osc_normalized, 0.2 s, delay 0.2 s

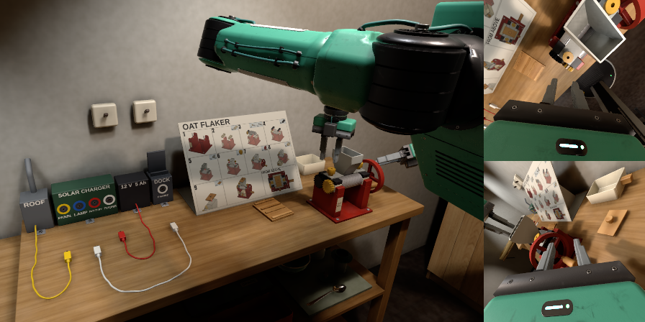R 592 -221 987, 35 87 -35, 67 -49 -55, 38. L 518 40 1062, 1 -1 -100, -77 -64 0, 29. Base. Camera -281 598 1447, 86 -31 -40, -32 -95 3

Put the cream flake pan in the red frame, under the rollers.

[0.022, -0.013, -0.003, -0.044, 0.038, -0.097, 0.30, 0.000, 0.000, 0.000, 0.000, 0.000, 0.000, 0.47, 0.000, 0.000, 0.000]
